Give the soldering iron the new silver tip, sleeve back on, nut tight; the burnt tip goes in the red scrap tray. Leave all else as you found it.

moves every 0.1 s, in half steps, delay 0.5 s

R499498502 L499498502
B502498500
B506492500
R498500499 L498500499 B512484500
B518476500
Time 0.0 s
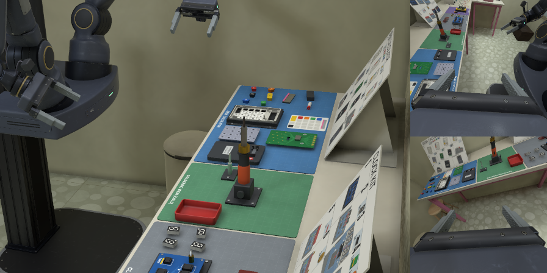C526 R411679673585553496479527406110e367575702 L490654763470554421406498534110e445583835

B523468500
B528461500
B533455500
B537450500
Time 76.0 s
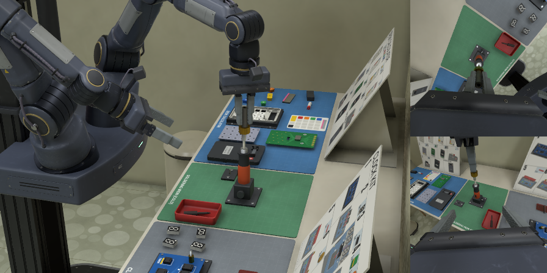C526 R483667610579559516519500402110e380579608 L523666620500600500401500485014e473595678

L499504502
L499504502
L499504502
L498504503
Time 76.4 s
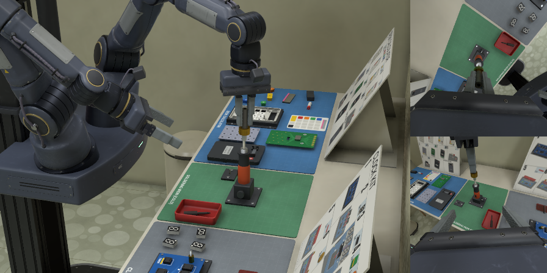C526 R483667610579559516519500402110e380579608 L523667620498600500401499485014e474595678

L498504503
L499504502
L499504502
L499504502
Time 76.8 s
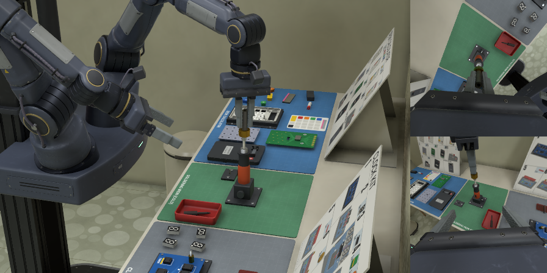C526 R483667610579559516519500402110e380579608 L523668620499600501401499485014e474595678

L498504503
L498504503
L498504503
L499504502
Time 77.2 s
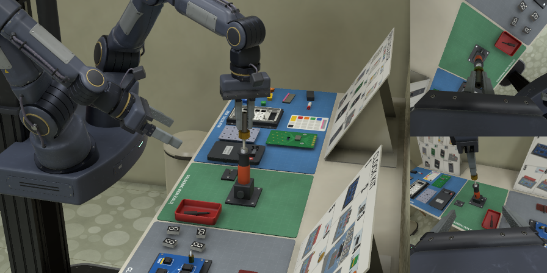C526 R483667610579559516519500402110e380579608 L523670620499600501401499485014e474595678

L499504502
L500504503
L499504504
L498504503
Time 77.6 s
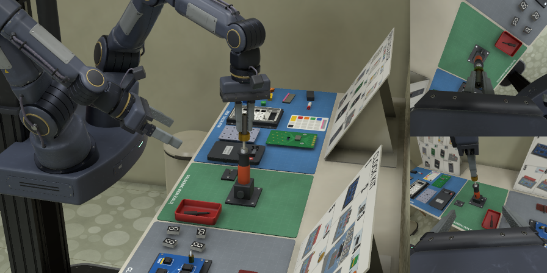C526 R483667610579559516519500402110e380579608 L523671620499600501401499485014e474596678

L498504503
L499504502
L499504502
L499504502
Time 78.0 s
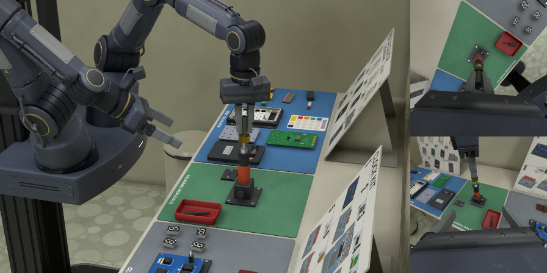C526 R483667610579559516519500402110e380579608 L523672620499600501401499485014e474596677

L498504503
L498504503
L499504502
L499504502
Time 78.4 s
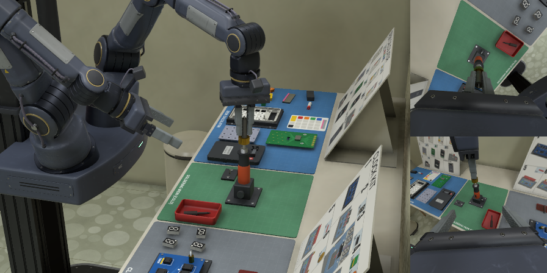C526 R483667610579559516519500402110e380579608 L523673620499600501401499485014e474596677

L498504503
L498504503
L499504502
L499504502
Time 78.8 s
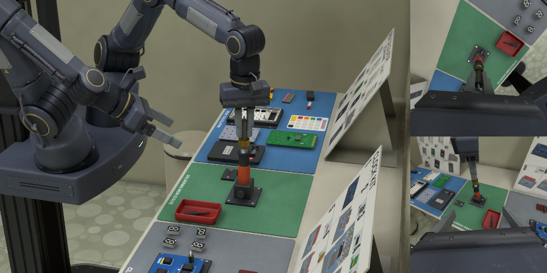C526 R483667610579559516519500402110e380579608 L523675620499600501401499485014e474596677

L499504504500500503500
L498504503
L499504502500500500500
L499504502
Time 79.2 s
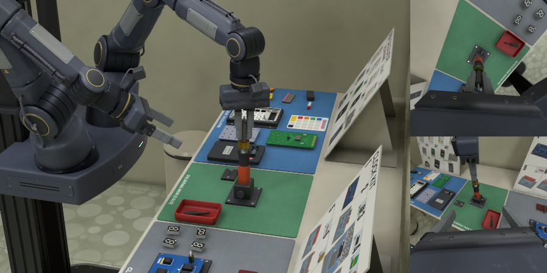C526 R483667610579559516519500402110e380579608 L523676620499600501401499485014e474597677

L498504503
L498504503
L498504503
L498504503
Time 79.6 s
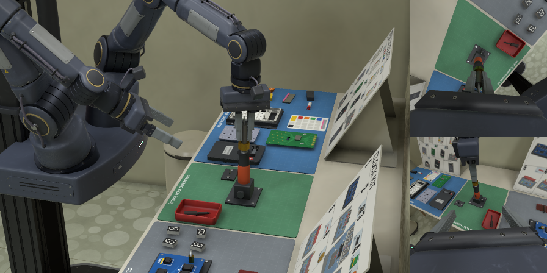C526 R483667610579559516519500402110e380579608 L523677620498600501401498485014e475597677

L499504502
L499504502
hold
L499506502
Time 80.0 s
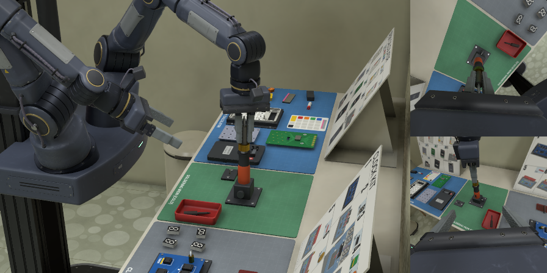C526 R483667610579559516519500402110e380579608 L523678620498600501401498485014e475597676

hold
L499504502
hold
L498502503
L499498502
hold
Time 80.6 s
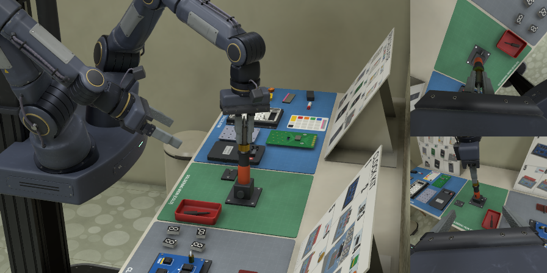C526 R483667610579559516519500402110e380579608 L523679620498600501401498485014e475598676

hold
hold
hold
L499498502500500500520
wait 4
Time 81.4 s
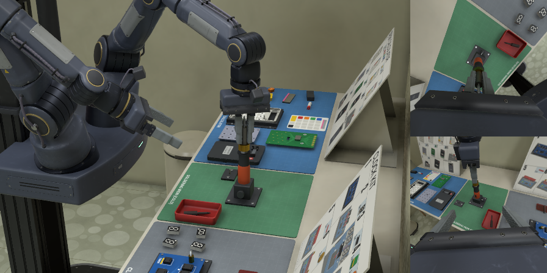C526 R483667610579559516519500402110e380579608 L523679620498600501401498485014e475598676

hold
L499502504498500499500
L499512504498500496500
L500518503498500496500
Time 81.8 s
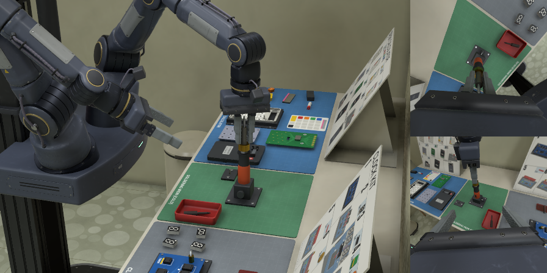C526 R483667610579559516519500402110e380579608 L523679620498600501401498485025e475598676

L499514502
hold
hold
L498498503500500500466
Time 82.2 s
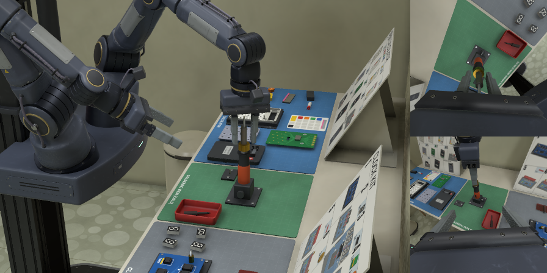C526 R483667610579559516519500402110e380579608 L523680620499600500401499485034e474597676

hold
hold
hold
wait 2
L500500503498506499500
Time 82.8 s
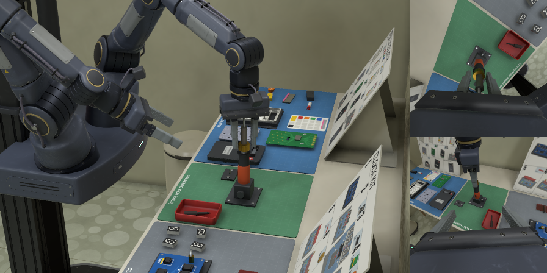C526 R483667610579559516519500402110e380579608 L523682620500600500401500485034e474597676

L502500501498526499500
L502500501500554500500
L499500502500584500500
L499500502498606499500
L499500502498614499500
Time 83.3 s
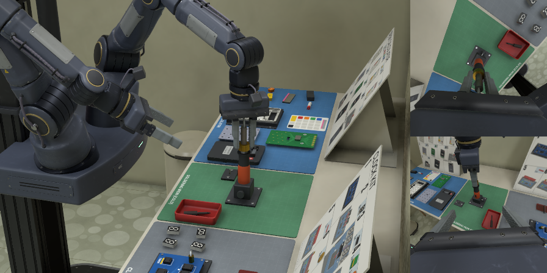C526 R483667610579559516519500402110e380579608 L523682620500600500401500485026e474597676

L499500502500614500500
L499500502500616500500
L499500502500618500500
L499500502500614500500
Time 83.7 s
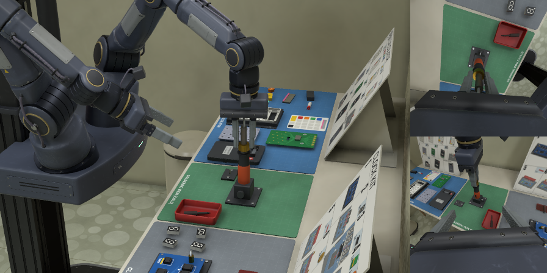C526 R483667610579559516519500402110e380579608 L523682620500600500402500521026e477598678

L499500502500616500500
L498500503500616500500
L498500503499616502500
L498500503500618500500
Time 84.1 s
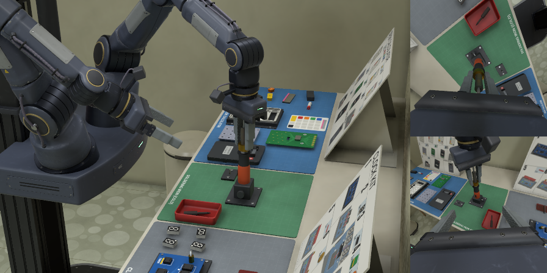C526 R483667610579559516519500402110e380579608 L523682620500600500450500586026e481598681

L498500503500614500500
L498500503500616500500
L499500504500618500500
L499500504500616500500
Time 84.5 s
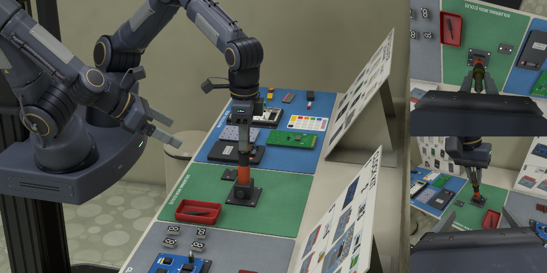C526 R483667610579559516519500402110e380579608 L523682620501600500529500596026e486599685

L499500504500616500500
L499500504500616500500
L499500504500618500500e525520513
L499500504501618498500
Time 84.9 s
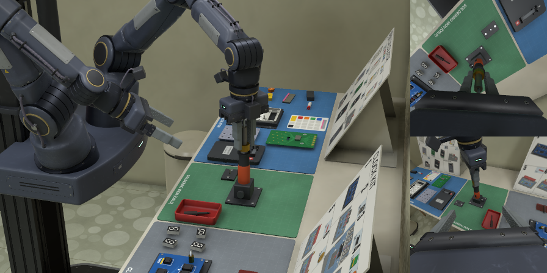C526 R483667610579559516519500402110e380579608 L523682620500600500594500533026e492602689

L499500504501618498500
L502500504500616500500
L502500504500616500500
L502500504500616500500
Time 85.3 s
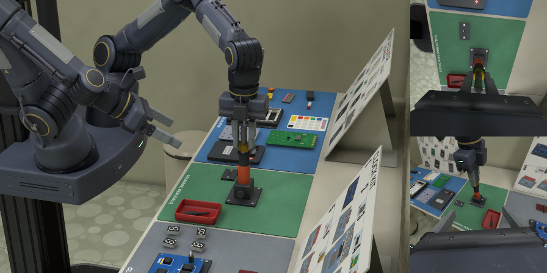C526 R483667610579559516519500402110e380579608 L523682620500600499592500462026e495604691

L500500503501610498510
L500498503500586497508
L500498503498560499500
L500498503500532500500
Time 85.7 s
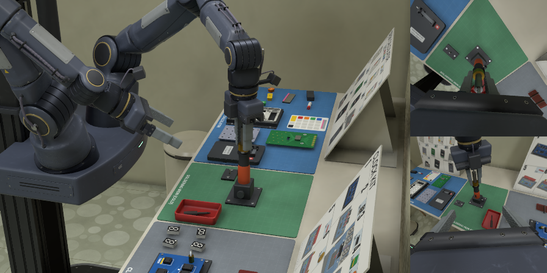C526 R483667610579559516519500402110e380579608 L523682620500600500524500403026e500609694

hold
hold
hold
hold
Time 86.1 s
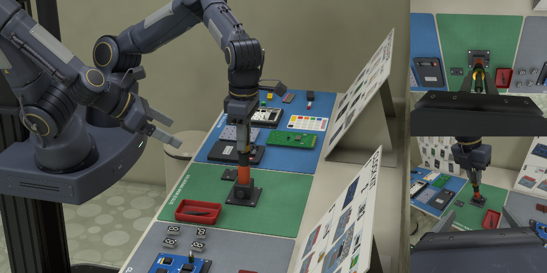C526 R483667610579559516519500402110e380579608 L523682620500600500455500411035e503611695

hold
L499500502500474500500e502502501
L499500502500446500500
L499498502500418500500
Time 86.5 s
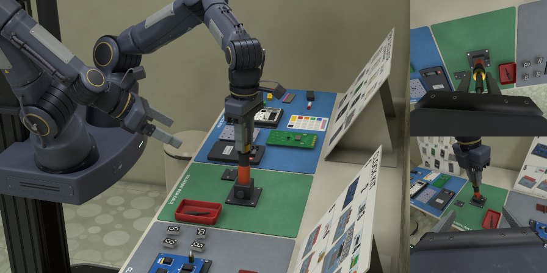C526 R483667610579559516519500402110e380579608 L523682620500600500448500415034e503611695

L499498502498398499500
L499498502498386499500
L499498502500384500500
L499498502500384500500
L499498502500382500500
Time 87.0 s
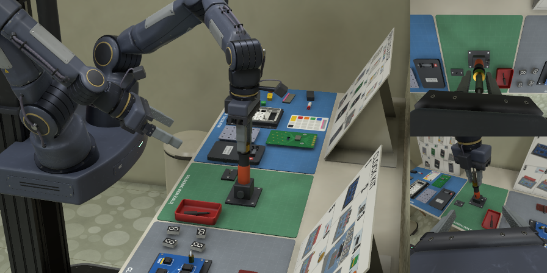C526 R483667610579559516519500402110e380578608 L523682620500600500479500402034e502610694

L498498503500382500500
L499498502500384500500
L499498502500386500500e486490492
L499498502500382500500
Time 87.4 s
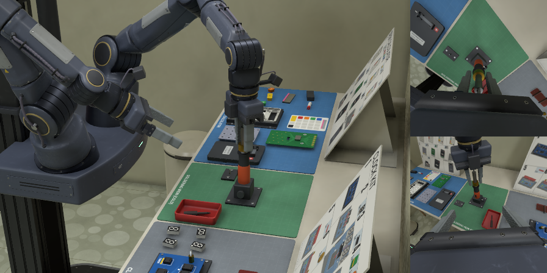C526 R483667610579559516519500402110e380578608 L523682620500600500557500418034e498606692

L498498503500384500500
L498498503500386500500
L499498502498384499500
L499498502500382500500
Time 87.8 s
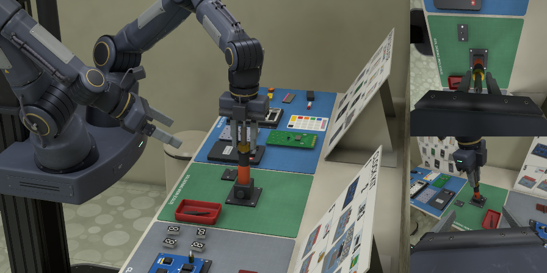C526 R483667610579559516519500402110e380578608 L523682620500600500599500488034e494603690

L499498502500382500500
L499498502500386500500
L498498503498386499500
L498498503498384499500
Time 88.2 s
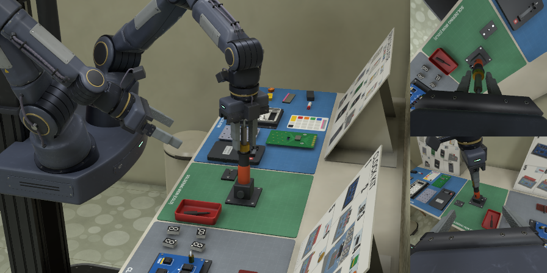C526 R483667610579559516519500402110e380578608 L523682620500600500576500565034e490601687

L498498503500382500500
L499500502500382500500
L499500502500384500500
L499498502500386500500
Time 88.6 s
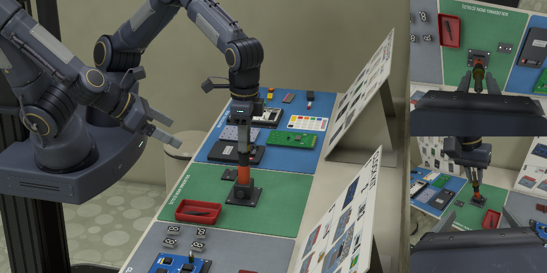C526 R483667610579559516519500402110e380578608 L523682620500600500503500600034e485599684

L500496503498386499500
L500498503498388499466
L498500503500408500500
L498500503500432500500
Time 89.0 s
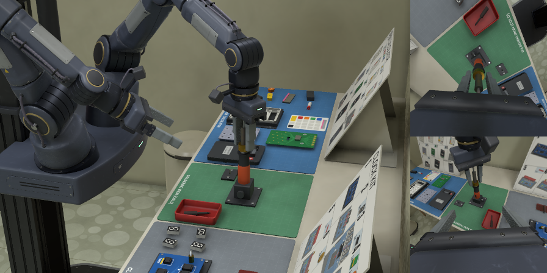C526 R483667610579559516519500402110e380578608 L523682620500600500435500576034e481598681

L499498502500462500500
L499498502500488500500
L500498503500522500500
L500498503498552499500e519500515
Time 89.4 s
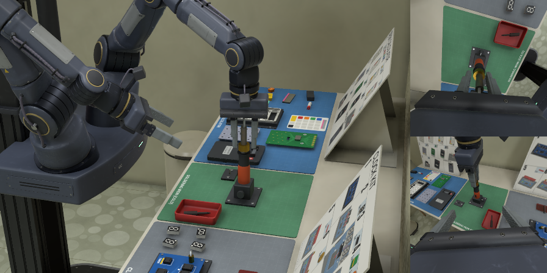C526 R483667610579559516519500402110e380578608 L523682620500600500400500499034e475597676

L500498503498582499500
L500498503500604500500
L499498502500614500500
L499498502500616500500
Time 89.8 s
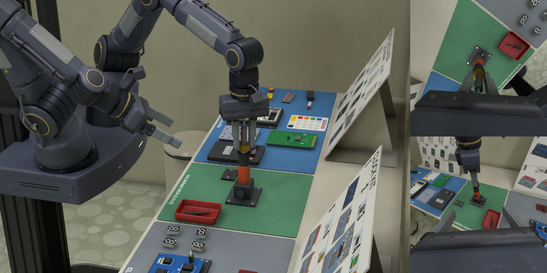C526 R483667610579559516519500402110e380578608 L523682620500600500401500484026e474598675

L499498502500614500500
L499498502500616500500
L499498502500616500500
L499498502500614500500
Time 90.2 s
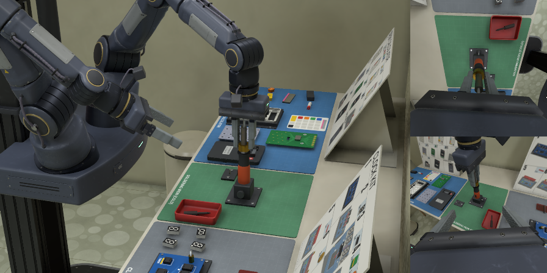C526 R483667610579559516519500402110e380579608 L523682620500600500410500545026e477598678

L498498503500616500500
L498498503500618500500
L498498503500616500500
L498498503500614500500
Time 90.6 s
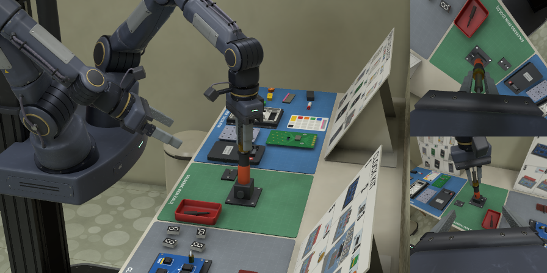C526 R483667610579559516519500402110e380579608 L523682620500600500483500598026e484599683

L498498503500614500500
L499498504500614500500
L499498504500618500500
L499498504500616500500
